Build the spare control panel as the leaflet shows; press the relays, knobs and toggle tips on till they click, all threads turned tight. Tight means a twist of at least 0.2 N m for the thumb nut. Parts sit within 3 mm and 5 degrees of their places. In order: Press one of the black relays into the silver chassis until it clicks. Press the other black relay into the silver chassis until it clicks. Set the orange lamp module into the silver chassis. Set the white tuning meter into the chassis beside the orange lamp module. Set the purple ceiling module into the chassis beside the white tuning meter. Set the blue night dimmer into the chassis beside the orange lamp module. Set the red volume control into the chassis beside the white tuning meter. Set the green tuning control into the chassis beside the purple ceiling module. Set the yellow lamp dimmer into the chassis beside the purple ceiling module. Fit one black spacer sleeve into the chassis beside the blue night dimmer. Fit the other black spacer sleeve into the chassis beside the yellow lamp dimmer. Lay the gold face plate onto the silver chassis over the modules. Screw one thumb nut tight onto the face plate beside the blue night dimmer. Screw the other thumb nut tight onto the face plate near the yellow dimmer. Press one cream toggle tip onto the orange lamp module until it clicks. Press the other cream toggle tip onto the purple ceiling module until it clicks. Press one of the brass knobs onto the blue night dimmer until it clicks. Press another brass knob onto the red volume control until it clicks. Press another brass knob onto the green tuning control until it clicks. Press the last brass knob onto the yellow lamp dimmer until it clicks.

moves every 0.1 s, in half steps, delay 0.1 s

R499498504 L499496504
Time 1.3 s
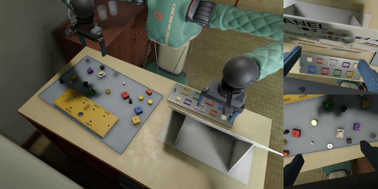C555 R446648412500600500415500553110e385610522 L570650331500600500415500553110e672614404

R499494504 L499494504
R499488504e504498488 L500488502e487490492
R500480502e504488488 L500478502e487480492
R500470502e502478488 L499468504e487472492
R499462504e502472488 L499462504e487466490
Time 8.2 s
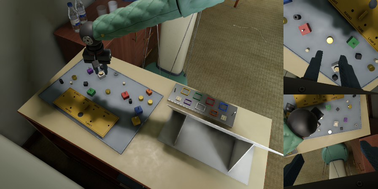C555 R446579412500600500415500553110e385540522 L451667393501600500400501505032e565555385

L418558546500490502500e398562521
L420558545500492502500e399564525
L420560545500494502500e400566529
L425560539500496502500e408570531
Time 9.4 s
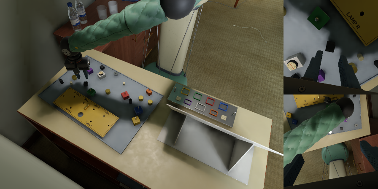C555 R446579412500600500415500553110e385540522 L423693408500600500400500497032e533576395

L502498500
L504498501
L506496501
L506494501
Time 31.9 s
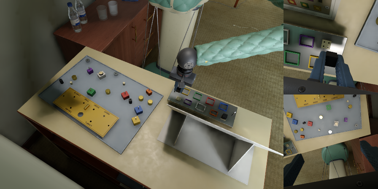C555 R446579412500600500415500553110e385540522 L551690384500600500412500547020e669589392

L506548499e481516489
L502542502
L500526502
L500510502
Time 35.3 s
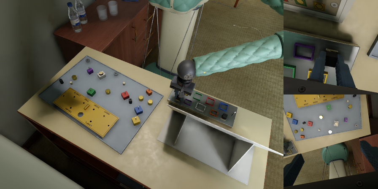C555 R446579412500600500415500553110e385541521 L553704383500600500412500547020e666595391

L500494502
L500492502
hold
hold
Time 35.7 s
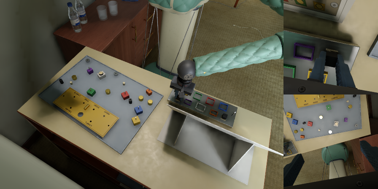C555 R446579412500600500415500553110e385540522 L553704383500600500412500547020e667595392

L500492502500500500500
hold
hold
L500494502
L500496502498500500510e485496492
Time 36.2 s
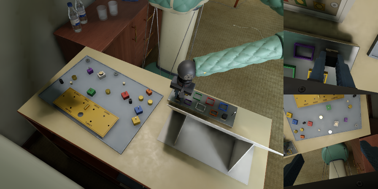C555 R446579412500600500415500553110e385540522 L553704383500600500412500547020e667595392

hold
hold
hold
hold
L499490504
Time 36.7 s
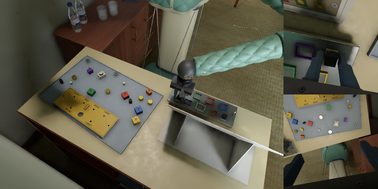C555 R446579412500600500415500553110e385540522 L553704383500600500412500547030e666594391

L499476504
L497460504
L495452503500500500511
L487450506500502500500
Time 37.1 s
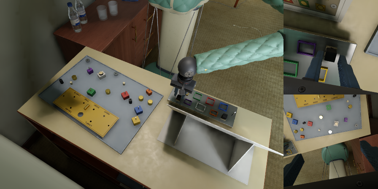C555 R446579412500600500415500553110e385540522 L552697383500600500412500547033e668592392

L478454509500506500500
L466464511500512500500e463488478
L455470513500516500500e453488475
L443476518500520500500e438490468
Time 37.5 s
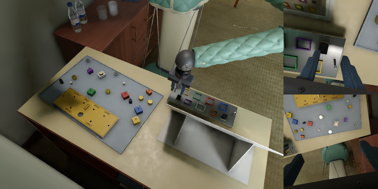C555 R446579412500600500415500553110e385540522 L547691384500600500415500552041e666590391

Re502510486 L434482522500524500500e426494467
L421490525500530500500e411496462
L413494527500532500500e401504461
L411498529500532500500e396504466
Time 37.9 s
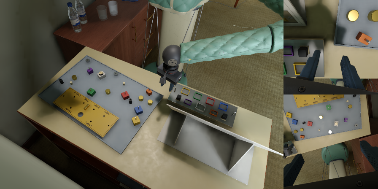C555 R446579412500600500415500553110e385541522 L530688389500600500428500570041e648587383

L415506528500530500500e398504468
L430514522500520500500
L449514517500510500500
L472520512
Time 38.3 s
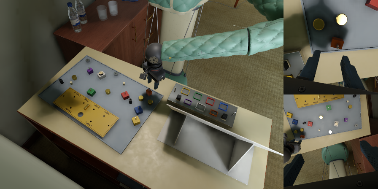C555 R446579412500600500415500553110e385540522 L515691393500600500440500580041e631589378

L487516508
L495510505
hold
hold
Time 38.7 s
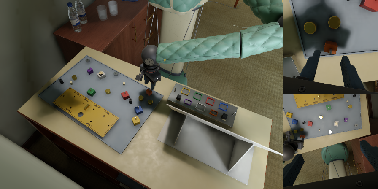C555 R446579412500600500415500553110e385540522 L513694394500600500440500580041e629590378

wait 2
L500504502
L500516502498502500500
L500534502
L500544502e476526496
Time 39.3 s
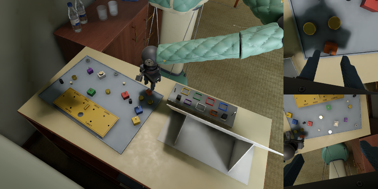C555 R446579412500600500415500553110e385540522 L513696394500600500441500581041e628592378

L502548502e478526497
L502538502
L500524502
L499512504
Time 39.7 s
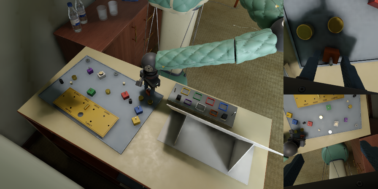C555 R446579412500600500415500553110e385541522 L513706394500600500441500581041e626596378

L499504504
hold
hold
L500496502500500500460
hold
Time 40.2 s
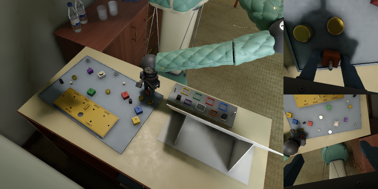C555 R446579412500600500415500553110e385541522 L513707394500600500441500581041e626597377

hold
hold
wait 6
L501496504
hold
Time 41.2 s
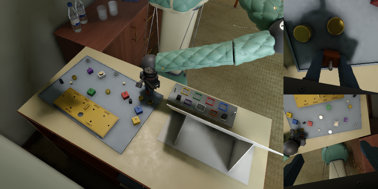C555 R446579412500600500415500553110e385541522 L513707394500600500441500581029e626597378

hold
hold
L500486502
L500472502
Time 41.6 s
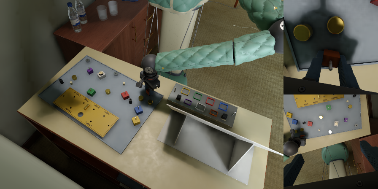C555 R446579412500600500415500553110e385541522 L513706394500600500441500581029e626596378

L500452502
L502436502e502474500
Re502508488 L504436501e506470501
L508442499e510474500
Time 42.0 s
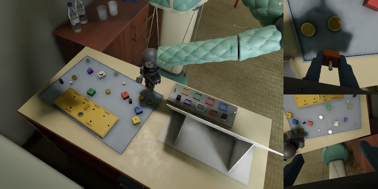C555 R446579412500600500415500553110e385540522 L513696394500600499441500581029e628593378

L519454497e522484503
Re504502486 L530456490500498500500e529484506
L545468485500496500500e543488511
L556476480500494500500e552494514
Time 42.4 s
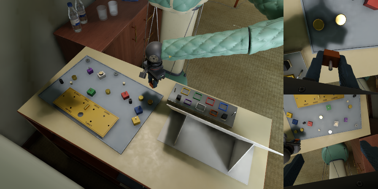C555 R446579412500600500415500553110e385540522 L519687392500600500440500580029e637586380

L571482474500490500500e564496520
L581488472500486500500
L592494465500482500500
L603494461500480498500
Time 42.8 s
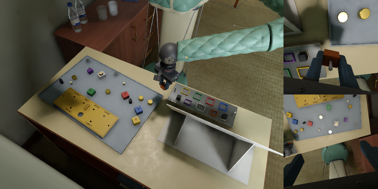C555 R446579412500600500415500553110e385540522 L533685386499600500434500575029e650586384

L605498461500482498500e587506541
L609498460500482500500e588502548
L607498460498480500500e584504549
L605496461498480498500e574508548
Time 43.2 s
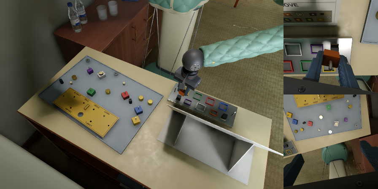C555 R446579412500600500415500553110e385541522 L559685376499600500423500563029e677587397

L605496461500480498500e567510549
L605498461500480500500e565508552
L594500464498484500500
L581502470498486498500
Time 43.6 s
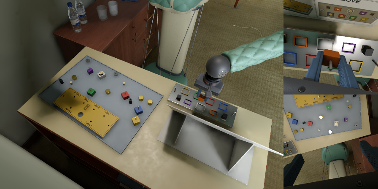C555 R447579412500600500415500553110e385540522 L580685367499600499415500552029e693588410

L568510476500490498500
L556516480500494500500
L543524484500496500500
L532532491
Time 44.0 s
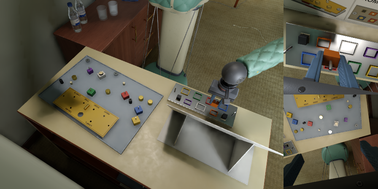C555 R446579412500600500415500553110e385540522 L593689362500600500412500547029e700590416

L517542494
L508548499
L502540502
L500526502
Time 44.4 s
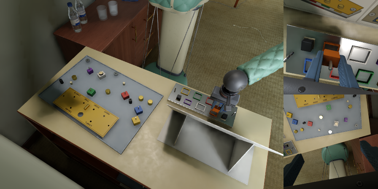C555 R446579412500600500415500553110e385540522 L595699361500600500412500547029e699592415

L499512504
hold
hold
hold
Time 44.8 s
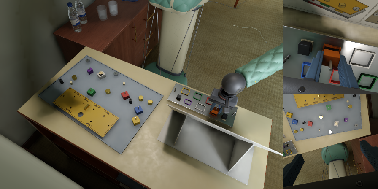C555 R446579412500600500415500553110e385540522 L595701361500600500412500547029e698593415

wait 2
L498498500
L498500500
L498502500
L500502502
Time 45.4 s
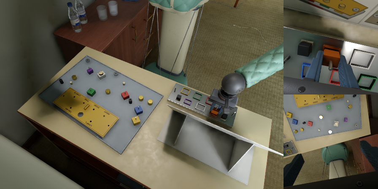C555 R446579412500600500415500553110e385540522 L595701361500600500412500547029e698593414

L500504502e484496483
L499504504
L498504502
L500504502
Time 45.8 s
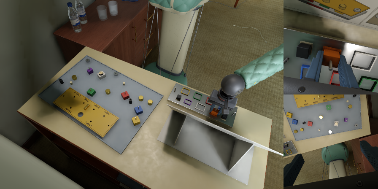C555 R446579412500600500415500553110e385541522 L595703361500600500412500547029e697592413

L500502502
L499500504
hold
hold
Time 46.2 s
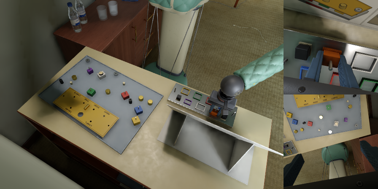C555 R446579412500600500415500553110e385541522 L595704361500600500412500547029e697592413

L500498502500500500510
L500498502500500500509
hold
hold
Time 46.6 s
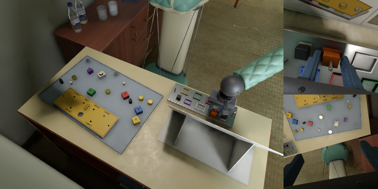C555 R446579412500600500415500553110e385541522 L595704361500600500412500547038e696592413

L500490502
L500480502
L499466504
L497454506
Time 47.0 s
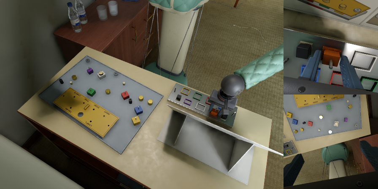C555 R446579412500600500415500553110e385541522 L595702361500600500412500547038e697592413

L491448507498500500513
L480450509
L469458516500498500500
L459468520502496500500
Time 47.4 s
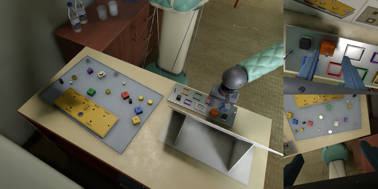C555 R446579412500600500415500553110e385541522 L591691362500600499412500547051e698591415

L448474524500494500500e463490462
L437480527500492500500e454490457
L424486533500490500500e441490449
L411492539500484500500e430492441
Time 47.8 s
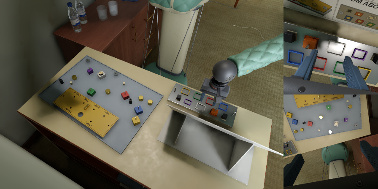C555 R446579412500600500415500553110e385541522 L581688367500600499409500543051e694589410

L402494544500480500500e417494435
L398496545500476500500e409498434
L396498545500474500500e405502435
L394498549500472500500e400502438
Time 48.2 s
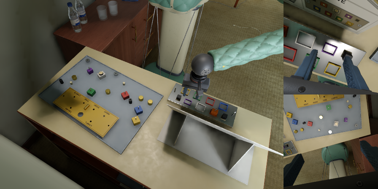C555 R446579412500600500415500553110e385540522 L558688376501600499403501526051e674588396

L394496549500472502500e394500441
L396496547500472502500
L394494547500474502500
L396500549500474500500e386514452
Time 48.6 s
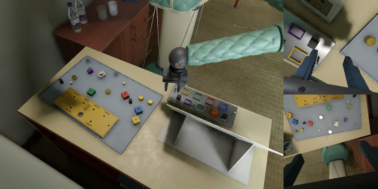C555 R446579412500600500415500553110e385540522 L536688386500600499400500506051e654588385

L394496547500472500500e383510458
L394496547500472500500e380508464
L394496547500474502500e379508470
L396496547500474502500
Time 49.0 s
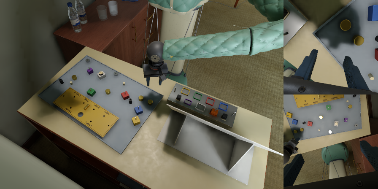C555 R446579412500600500415500553110e385540522 L516688394501600500401501488051e636589380

L396496545500474502500
L396498547500472500500e381520486
L394496547500472500500e376516491
L396496547500474502500e379514498
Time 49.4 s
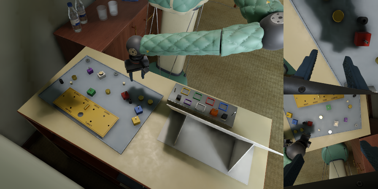C555 R446579412500600500415500553110e385540522 L491687405501600500406501466051e607591375

L398498545500474502500e386522503
L396496545500474502500e388522507
L398498545500476502500e385518513
L398498545500480502500
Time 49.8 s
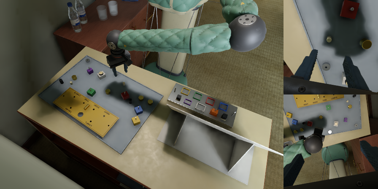C555 R446579412500600500415500553110e385540522 L469688414500600500414500449051e583594377

L403496542500484500500
L409502541500488500500
L422508537500492502500e411520525
L439514527
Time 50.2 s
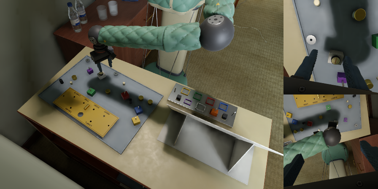C555 R446579412500600500415500553110e385540522 L451689422501600500419501441051e567597380

L461516516
L482520509
L493516505
hold
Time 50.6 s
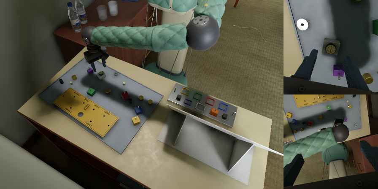C555 R446579412500600500415500553110e385540522 L443693425500600500419500441051e557600384

hold
hold
hold
hold
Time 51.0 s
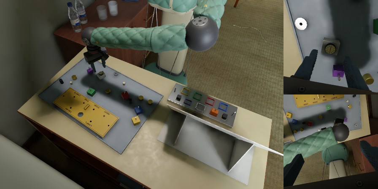C555 R446579412500600500415500553110e385540522 L443693425500600500419500441051e556600384

L506498499
hold
hold
hold
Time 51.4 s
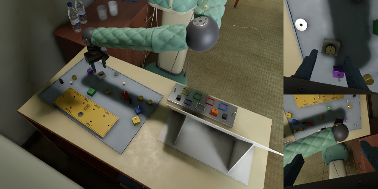C555 R446579412500600500415500553110e385540522 L443693425500600500419500441051e557600384

hold
L502504500
L504516501500498500500
L504534501
L504544501
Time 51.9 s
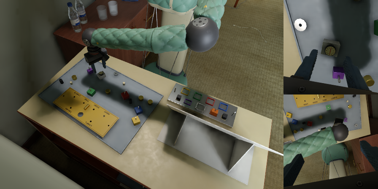C555 R446579412500600500415500553110e385540522 L443696425500600500420500440051e557603384

L502546502e484530510
L502538502e484526510
L502524500
L504514501
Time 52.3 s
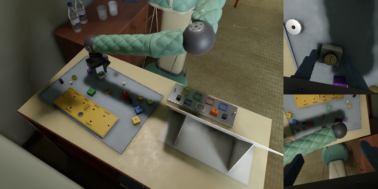C555 R446579412500600500415500553110e385540522 L443706425500600500420500440051e555607385

hold
hold
L502498502500500500460
L502498502500500500460
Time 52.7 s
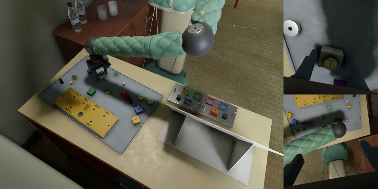C555 R446579412500600500415500553110e385540522 L443707425500600500420500440051e555608385

L502496500500500500460
L504496501500500500460
hold
hold
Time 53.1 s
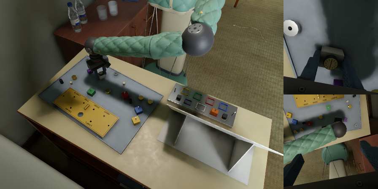C555 R446579412500600500415500553110e385540522 L443707425500600500420500440039e555608385

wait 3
L502486500
L502474500
L502452500
L504436503
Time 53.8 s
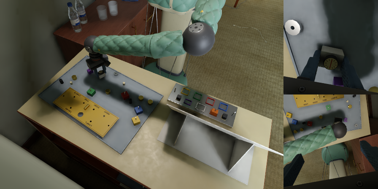C555 R446579412500600500415500553110e385540522 L443702425500600500420500440039e556606385

L506432499e501468496
L510440498
L521452493
L532460489500502500500
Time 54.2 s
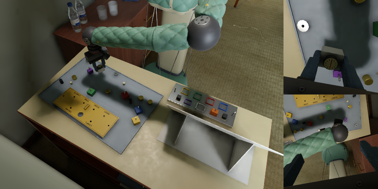C555 R446579412500600500415500553110e385540522 L445690424500600500420500440039e559598383

L545468483500504500500
L558474478500506500500
L571482474500510500500e563492483
L579488470500514500500e573492483
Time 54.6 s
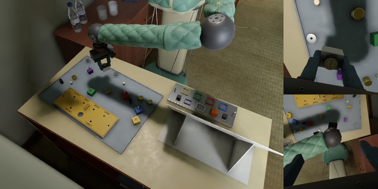C555 R446579412500600500415500553110e385540522 L456685419500600500417500444039e571595379

L592494465500520500500e581492484
L605498461500526500500e599496485
L608496458500528498500e605494488
L608496458500528498500e600492493
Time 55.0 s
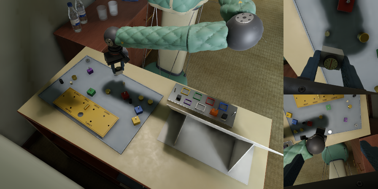C555 R446579412500600500415500553110e385541522 L474685412499600500410499457039e587592376

L607500460500530498500e602496497
L610498458500530500500e609500502
L605494459500530500500e604492506
L610498458500530498500
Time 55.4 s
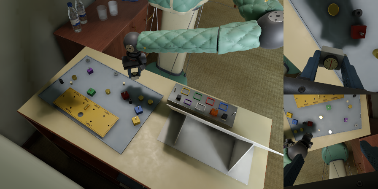C555 R446579412500600500415500553110e385540522 L499685402499600500402499480039e617589376

L607498460500530498500
L607498460500530500500e606500522
L605498461500530500500e599492525
L608496458498530498500
